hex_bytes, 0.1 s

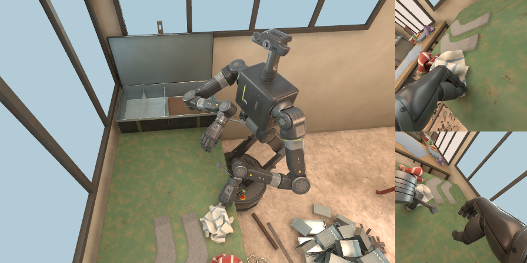R 72 899 637, -19 95 -25, -56 -32 -77, 44, tips 15 17 124, 21 76 125, 4 77 125, -12 77 121, -28 79 110. L 136 1118 440, -2 100 -2, 52 3 85, 0, tips 13 -48 124, 22 -49 125, 3 -45 125, -12 -47 122, -28 -49 109. Base. Camera 1933, 0 77 64, 100 0 0

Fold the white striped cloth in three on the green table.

80080080080080080089A80080080080080080080080080080080080080080080080E80C8007F27FD7EDFFF800800800800800800800800800800800800800800800800800800
